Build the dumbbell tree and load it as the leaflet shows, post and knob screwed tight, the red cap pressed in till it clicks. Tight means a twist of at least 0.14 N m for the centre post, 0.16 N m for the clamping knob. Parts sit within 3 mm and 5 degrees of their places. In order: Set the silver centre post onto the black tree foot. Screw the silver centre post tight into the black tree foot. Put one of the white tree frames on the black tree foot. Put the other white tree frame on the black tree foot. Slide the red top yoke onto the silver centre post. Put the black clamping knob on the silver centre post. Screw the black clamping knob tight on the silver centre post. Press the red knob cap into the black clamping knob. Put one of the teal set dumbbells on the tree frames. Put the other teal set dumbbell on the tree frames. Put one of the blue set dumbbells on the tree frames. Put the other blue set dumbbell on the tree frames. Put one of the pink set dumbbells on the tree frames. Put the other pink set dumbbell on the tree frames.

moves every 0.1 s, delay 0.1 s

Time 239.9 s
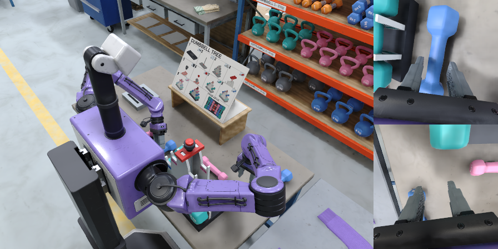C545 R559763431500600500426500568044e550675355 L462787498506583444446550568044e395686538

L501514489
L502514490
L501510493
hold
hold
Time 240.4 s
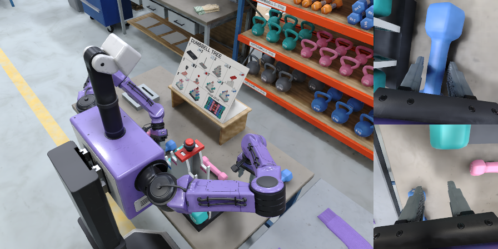C545 R560763431500600500426500568044e550675355 L462793494506583444446550568044e400689538

hold
L500500499500500500471
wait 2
L500500500
L500493499
L500482499e489494499
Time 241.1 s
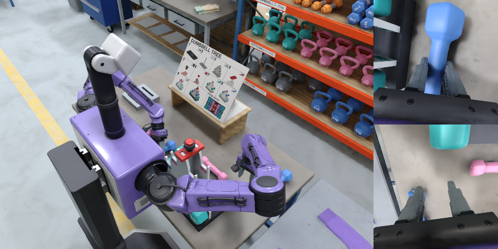C545 R559763431500600500426500568044e550675355 L462793494506583444446550568031e400689538

L504465495e485488498
L508451491
L511440485
L514437482
L516438479
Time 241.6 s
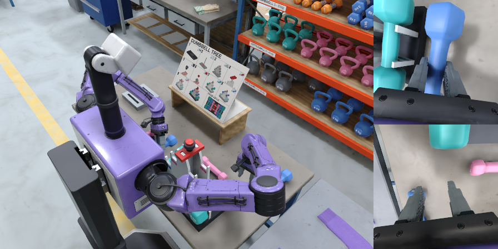C545 R559763431500600500426500568044e550675355 L464779491506583445446549568031e395683537

L516441477e500479496
L517447471
L519456463
L523467455
L528477450
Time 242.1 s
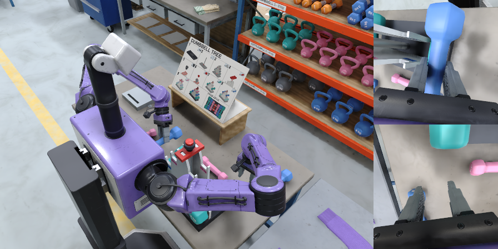C545 R559763431500600500426500568044e550674355 L471754479506583445446549568031e397672536

L528487453e549486493
L525499462e545495493
L518505476e532501495
Le518502497
L503499497499500499500
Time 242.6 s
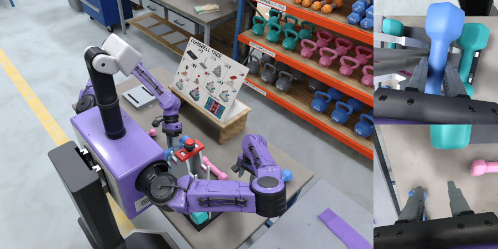C545 R560763431500600500426500568044e550675355 L482751460505583445446549568031e418665532

hold
hold
hold
L501504499499500500500
L502510498498501500500
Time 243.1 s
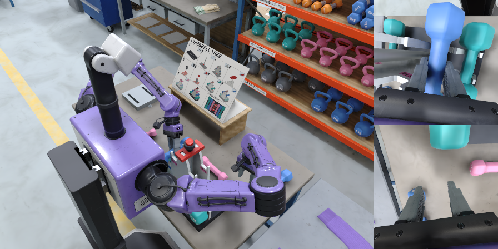C545 R560763431500600500426500568044e550675355 L483752459506583444446550568031e419666532

L501514498
L500514499
L499512500
L499510500
L499508500
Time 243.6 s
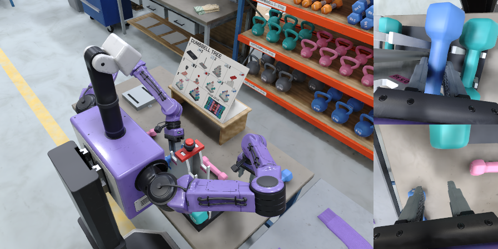C545 R560763431500600500426500568044e550675355 L484758459505582443446551568031e423669532

L499506500
hold
hold
L500497500
hold
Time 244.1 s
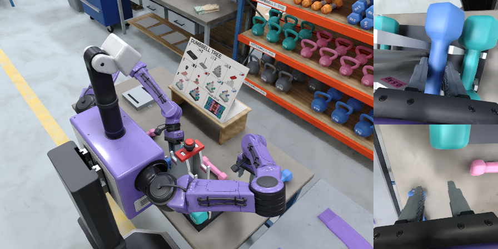C545 R560763431500600500426500568044e550675355 L483761458506582443447551568031e424670532

hold
hold
hold
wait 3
L499497500500500500510
L499500500
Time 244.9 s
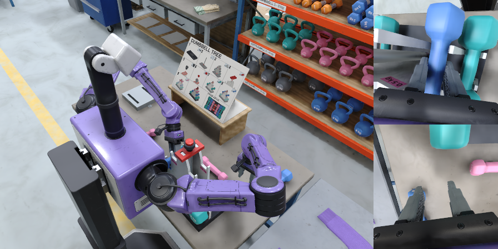C545 R560763431500600500426500568044e550675355 L484761458505582443447550568031e424670532

L499501500
hold
hold
hold
hold
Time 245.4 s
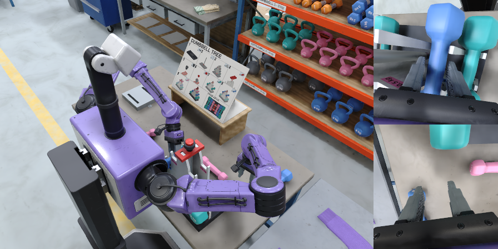C545 R560763431500600500426500568044e550675355 L483761458505582443447550568041e424670532

R507503503499500496500 L499491506
R515507507498501492500 L498482515
R525512513496501487500 L495474527502500500500
R531514517496502483500 L492475537505500500500
R535515518495502481500e502502538 L487483547510501501500e466487500
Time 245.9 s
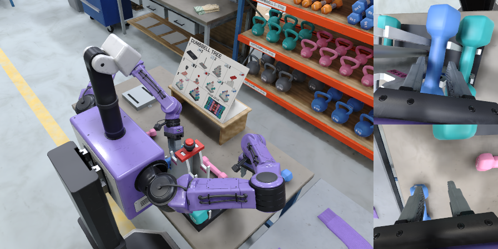C545 R564765433508600497427508568044e550674360 L483756463505582444446550568041e419668533

R535515518495502480500e501505538 L483494555515502502500e469488499
R535515517495502480500 L483501559519503502500e474488497
R535515518495502480500 L484505561521503502500e479488496
R536515518495502480500 L485508561521503502500
R535514517495502480500 L485511561521502502500
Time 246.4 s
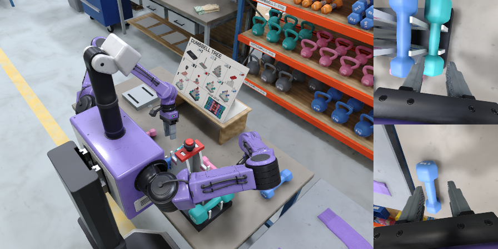C545 R580772441536592488436534569044e551676377 L477752487504593463448533579041e405663533

R529515512497501485500 L485517560521503502500
R522515507498500490500 L486522558520503502500e496498499
R513510502 L488523549517502502500e499502501
L490520538514501501500e500503501
L493513522509501501500e501502501
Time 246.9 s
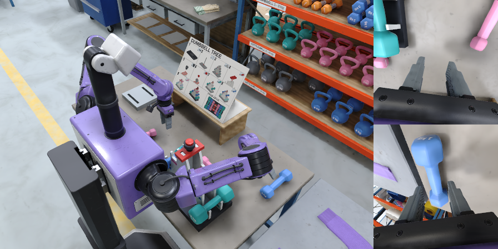C545 R592779445554582482445550567044e549682390 L471760513501600492451508587041e400661532

hold
L499501503
hold
hold
R505504499
